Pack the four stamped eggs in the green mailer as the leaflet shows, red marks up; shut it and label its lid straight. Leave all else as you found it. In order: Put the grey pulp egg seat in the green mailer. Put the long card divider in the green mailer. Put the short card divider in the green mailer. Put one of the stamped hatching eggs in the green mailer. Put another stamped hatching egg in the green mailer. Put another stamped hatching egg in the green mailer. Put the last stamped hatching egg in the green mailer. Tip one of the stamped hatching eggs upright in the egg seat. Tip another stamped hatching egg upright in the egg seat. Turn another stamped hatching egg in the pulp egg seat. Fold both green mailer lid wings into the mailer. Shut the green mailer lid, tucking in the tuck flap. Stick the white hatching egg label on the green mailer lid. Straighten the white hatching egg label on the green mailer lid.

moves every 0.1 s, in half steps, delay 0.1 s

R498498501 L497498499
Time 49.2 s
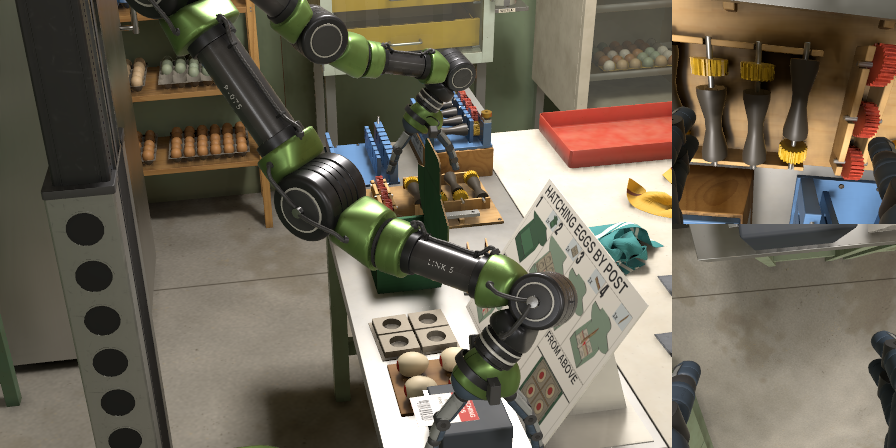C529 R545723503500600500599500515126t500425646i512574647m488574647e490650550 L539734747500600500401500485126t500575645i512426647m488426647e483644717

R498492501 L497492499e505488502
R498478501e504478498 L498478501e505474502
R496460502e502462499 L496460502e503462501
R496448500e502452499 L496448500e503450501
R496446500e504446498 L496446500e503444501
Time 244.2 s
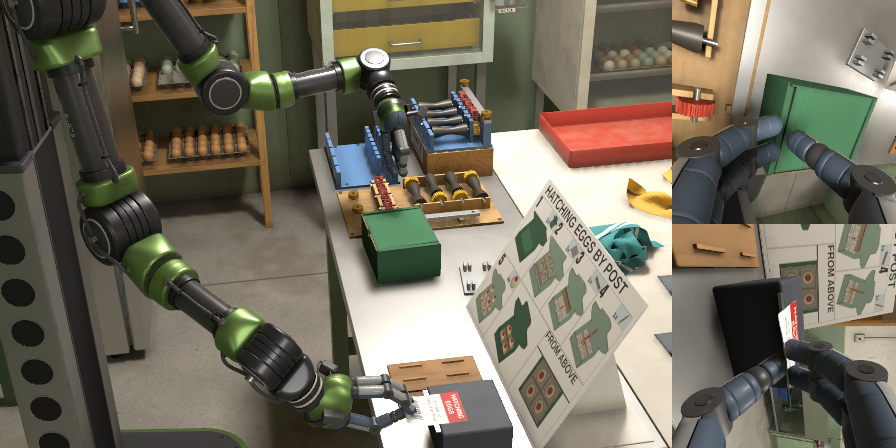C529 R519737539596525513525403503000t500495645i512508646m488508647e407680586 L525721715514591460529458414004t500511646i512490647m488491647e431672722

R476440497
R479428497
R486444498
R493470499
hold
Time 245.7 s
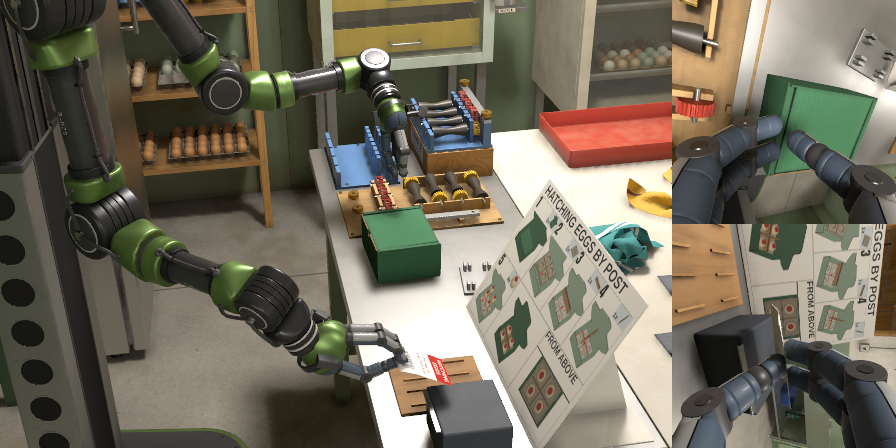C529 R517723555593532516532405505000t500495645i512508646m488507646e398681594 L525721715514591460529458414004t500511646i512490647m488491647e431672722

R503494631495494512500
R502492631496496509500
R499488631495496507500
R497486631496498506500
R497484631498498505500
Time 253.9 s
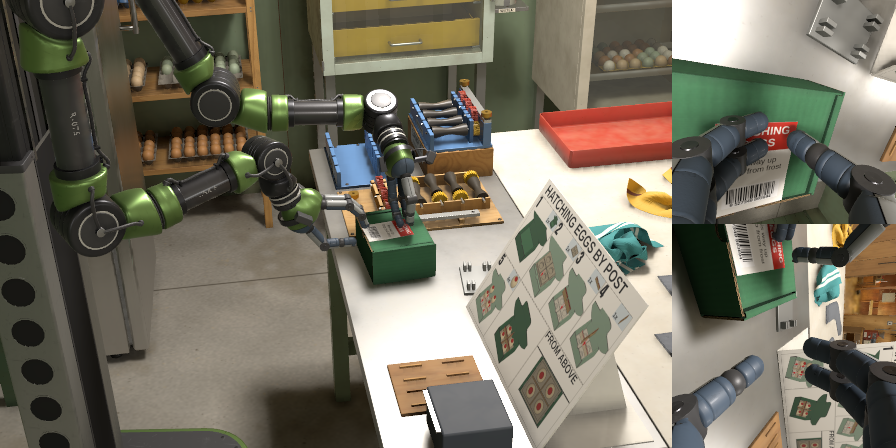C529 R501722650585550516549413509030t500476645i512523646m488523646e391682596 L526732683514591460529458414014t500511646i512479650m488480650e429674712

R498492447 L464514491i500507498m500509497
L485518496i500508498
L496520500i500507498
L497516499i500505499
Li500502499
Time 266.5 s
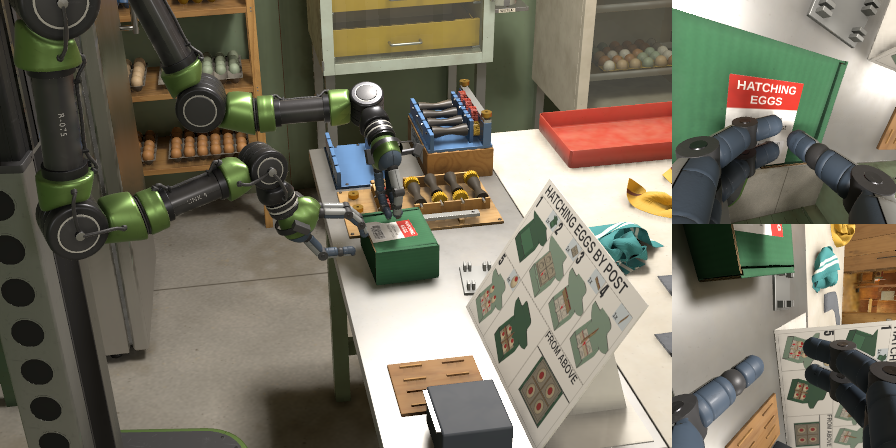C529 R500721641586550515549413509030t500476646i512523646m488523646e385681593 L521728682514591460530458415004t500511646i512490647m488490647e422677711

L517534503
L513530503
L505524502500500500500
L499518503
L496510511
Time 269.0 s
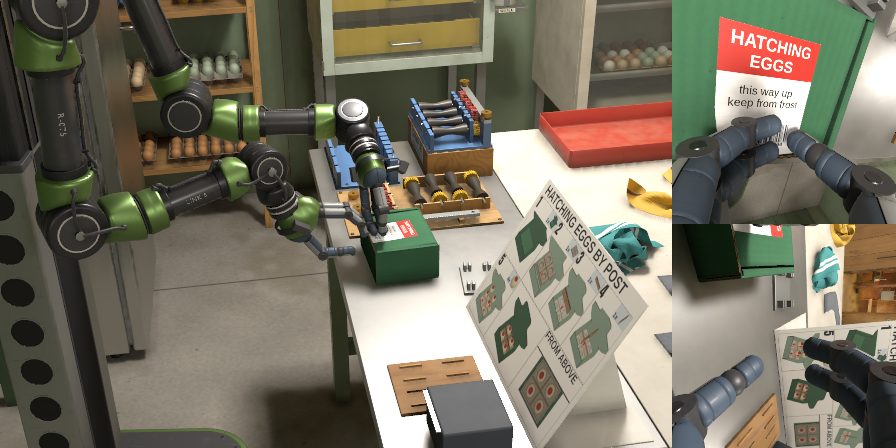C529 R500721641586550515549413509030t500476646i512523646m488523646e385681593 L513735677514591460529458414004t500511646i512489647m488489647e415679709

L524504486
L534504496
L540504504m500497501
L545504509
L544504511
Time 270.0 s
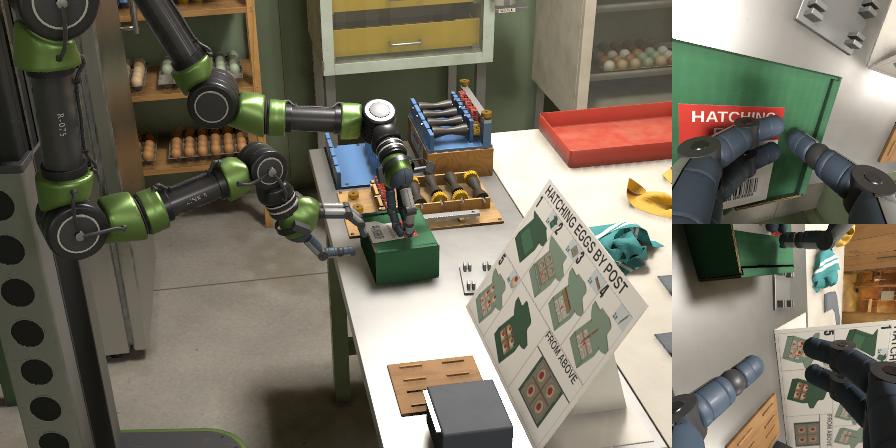C529 R500721641586550515549413509030t500476646i512523646m488523646e385681593 L527735676514591460529458414003t500511646i512492646m488491646e430674710

L490504550
L486504552
L485502550i500492503m500494502
L489494539
L489484528i500491503
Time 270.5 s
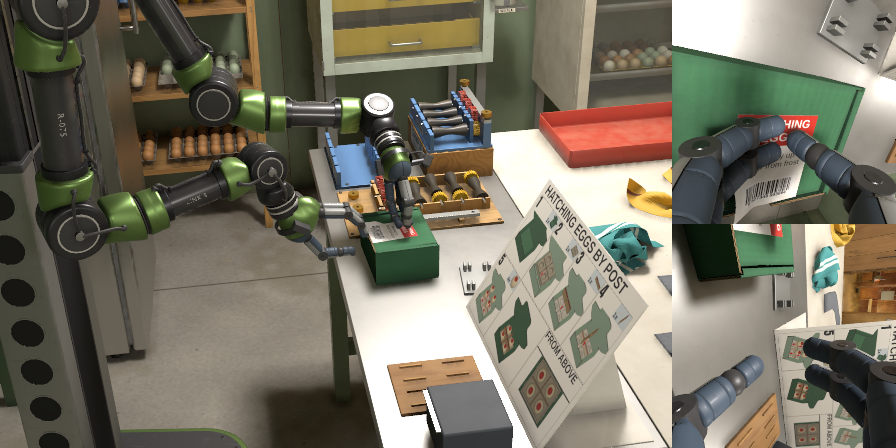C529 R500721641586550515549413509030t500476646i512523646m488523646e385681593 L526735686514590460529457414002t500511646i512492646m488491646e429674713

L487466522m500495502
L479450524m500501500
L468432530i500503499m500503499
L458422532i500506498m500504498
L453424535
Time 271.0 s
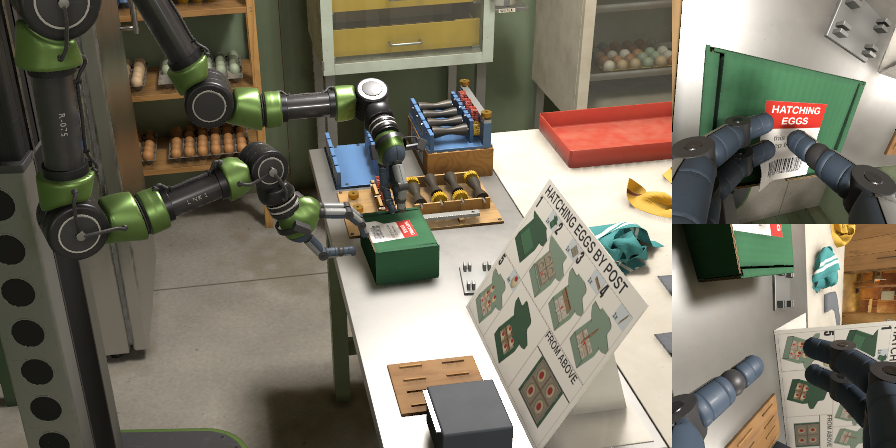C529 R501721641586550515549413509030t500476646i512523646m488523646e385681593 L523728692514591460529458414008t500511646i512484649m488487648e425676714

L455436534
L467460523m500501500
L481480512
hold
hold
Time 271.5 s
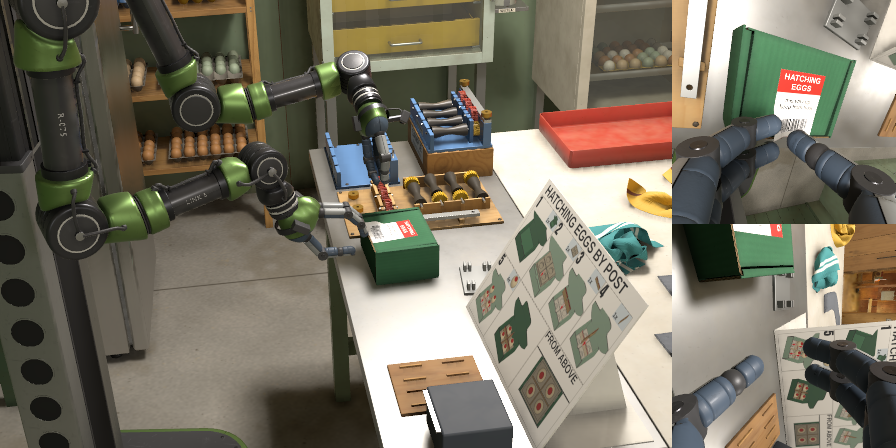C529 R500721641586550515549413509030t500476646i512523646m488523646e385681593 L515716698514591460529458414004t500511646i512489647m488490647e418678714

hold
L486524478
L476550456
L468570442
L473568442
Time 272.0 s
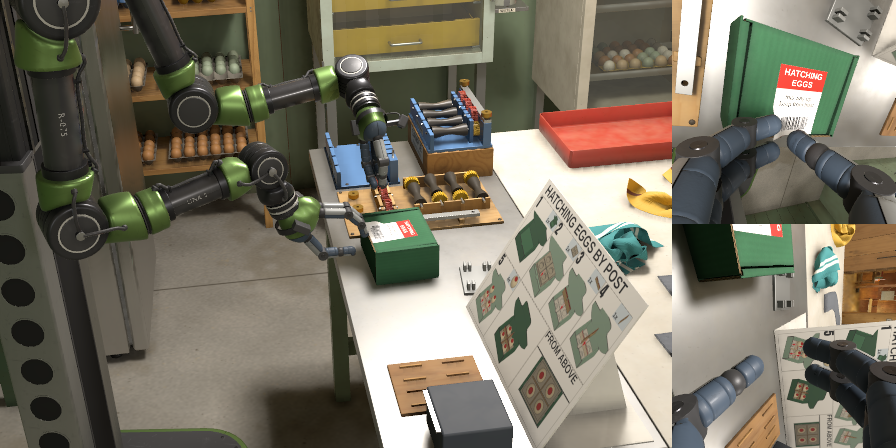C529 R500721641586550515549413509030t500476646i512523646m488523646e385681593 L513719695514591460529458414004t500511646i512489647m488490647e416679713

L480558456
L487548471
L493538486
L495530494
L497524499
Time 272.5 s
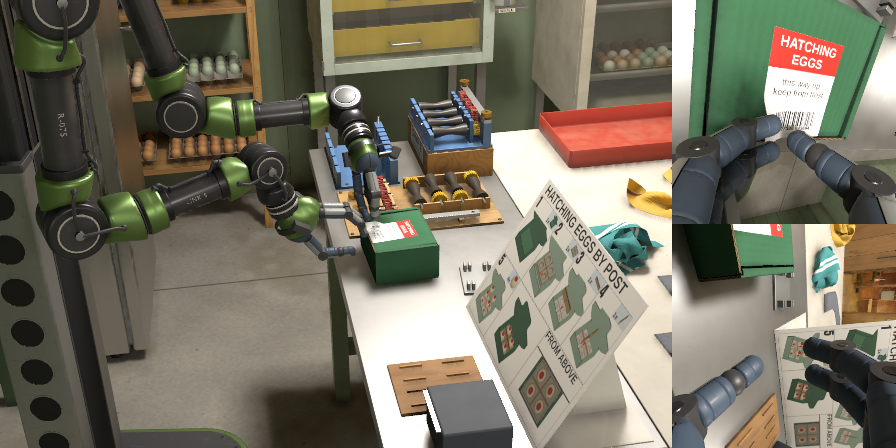C529 R500721641586550515549413509030t500476646i512523646m488523646e385681593 L509732686514591460529458414004t500511646i512489647m488490647e411680711

L497518499
L497516499
L497514499
hold
L499510498m500497502
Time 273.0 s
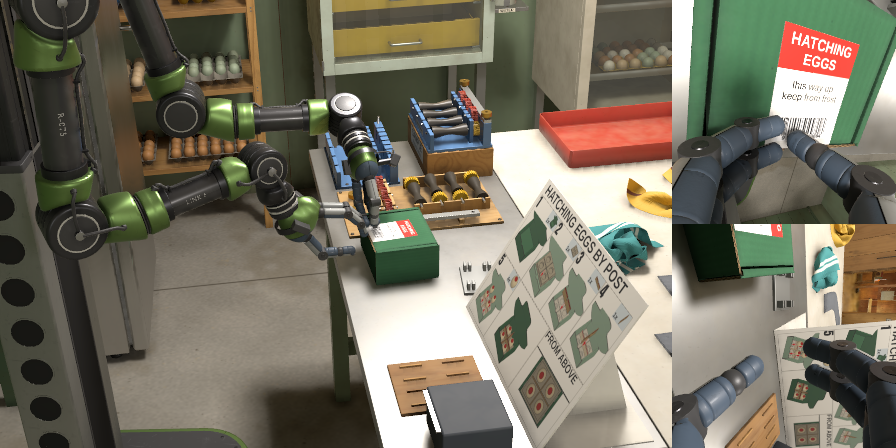C529 R500720641586549515549413509030t500476646i512523646m488523646e385681593 L509735687514591460529458414001t500511646i512492646m488493645e412680711

Li500496502m500495502
Li500495502
Li500494503m500493503
Li500493503m500492503
Lm500492504
Li500492503m500491504
Lm500491504
Li500491504m500490504
hold
Li500491504m500489505
L499500498i500490504
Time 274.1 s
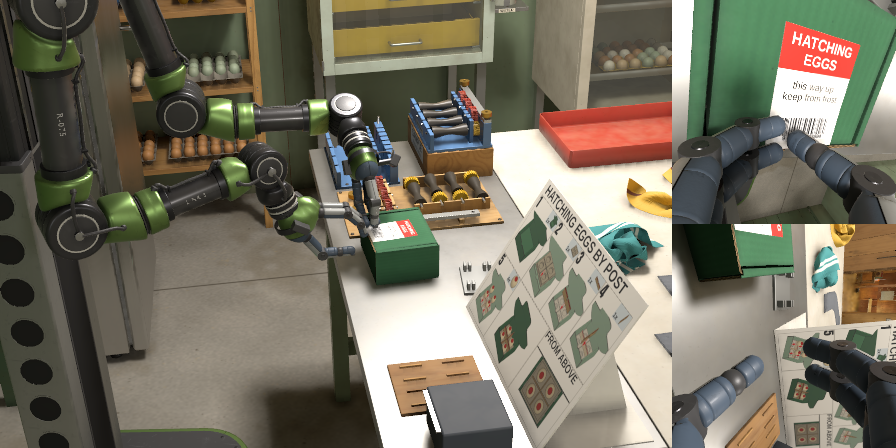C529 R500721641586549515549413509030t500476646i512523646m488523646e385681593 L509735687514591460529458414002t500511646i512492646m488493645e412680711

L499492498m500489505
L497480499m500489504
L497466504m500490503
L496448513
L493430526i500504498m500503498
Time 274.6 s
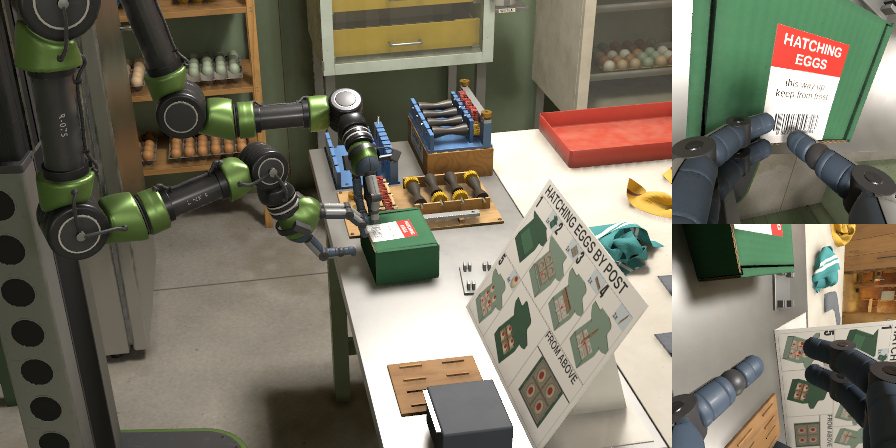C529 R501721641586550515549413509030t500476646i512523646m488523646e385681593 L509732687514591460529458414011t500511646i512483649m488482650e411680711

L492422542i500506497m500507497
L491420554i500506498m500508497
L494434555
L495450547
L497472529
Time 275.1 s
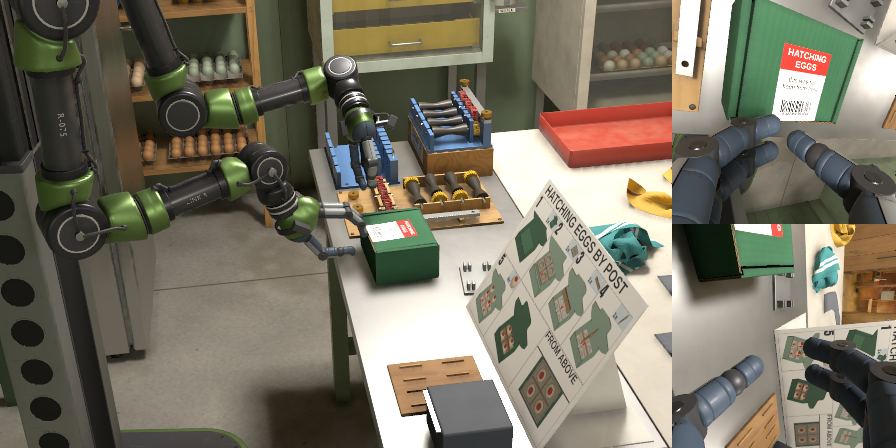C529 R500721641586550515549413509030t500476646i512523646m488523646e385681593 L508716696514591460529458414005t500511646i512489647m488489647e411680712

hold
hold
L497498499
hold
L496498502t500504500i500496500m500496500
L488490508
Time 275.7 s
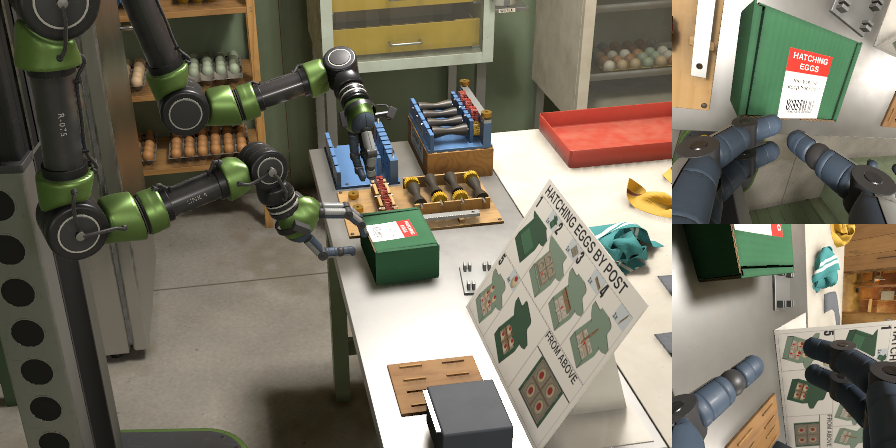C529 R500721641586550515549413509030t500476646i512523646m488523646e385681593 L508714699514591460529458414004t500511646i512489647m488490647e412679713

L480482517
L463476525t500505500i500495500m500495500
L454474532t500504500i500497500
L446474534t500508500i500493500m500492500
L444476535t500503500i500497500m500497500
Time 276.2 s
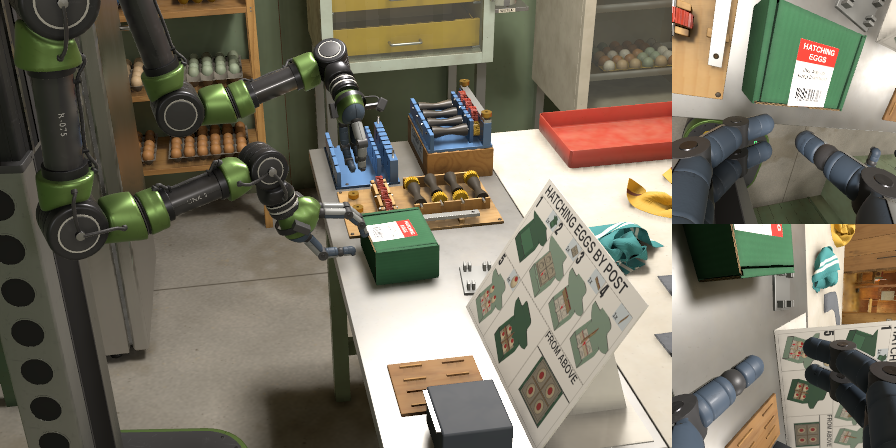C529 R500721641586550515549413509030t500476646i512523646m488523646e385681593 L502710704514591460529458414018t500518646i512483647m488483647e409680713

L450480530t500507500i500492500m500493500
L463484523
L478490514
hold
hold
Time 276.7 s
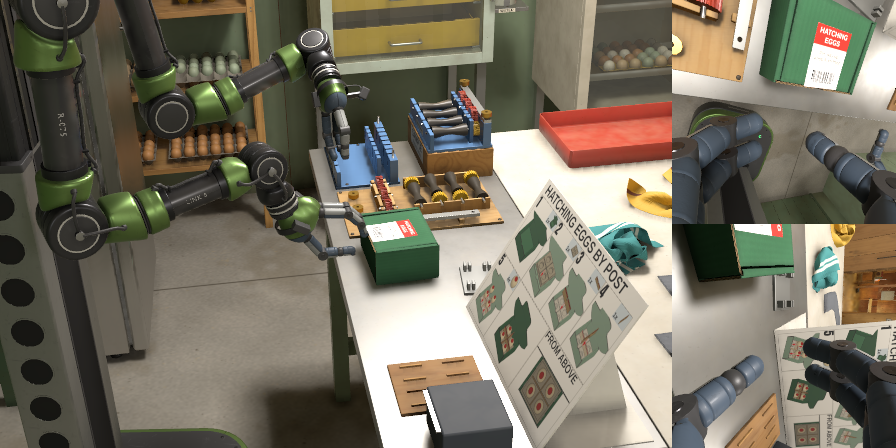C529 R500721641586550515549413509030t500476646i512523646m488523646e385681593 L494706709514591460529458414033t500526646i512475647m488476647e403681713

hold
hold
hold
hold
hold
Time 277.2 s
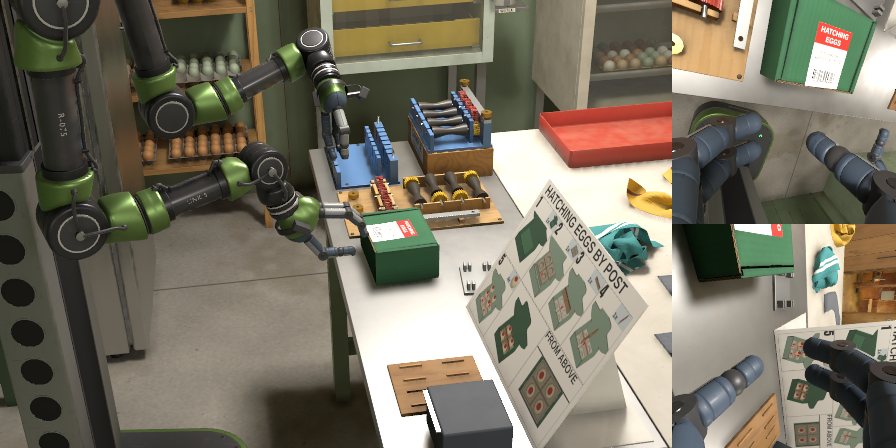C529 R500721641586550515549413509030t500476646i512523646m488523646e385681593 L494706710514591460529458414034t500526646i512475647m488475647e403681713

hold
hold
hold
hold
hold
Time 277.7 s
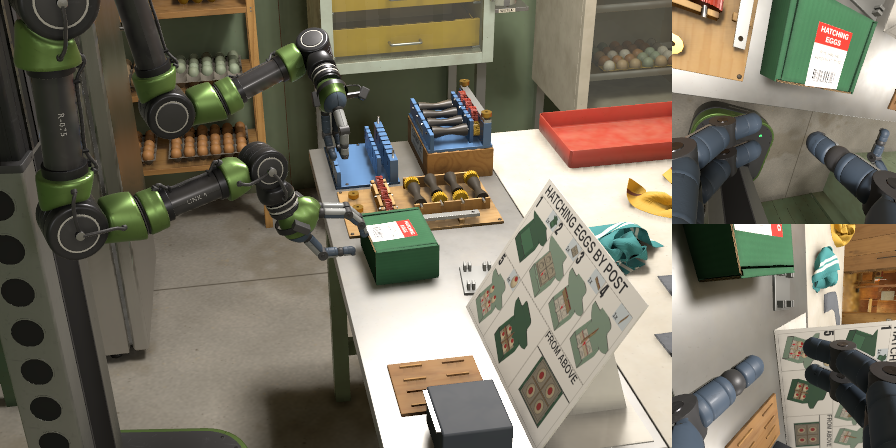C529 R500721641586550515549413509030t500476646i512523646m488523646e385681593 L494706710514591460529458414034t500526646i512475647m488475647e403681713

done
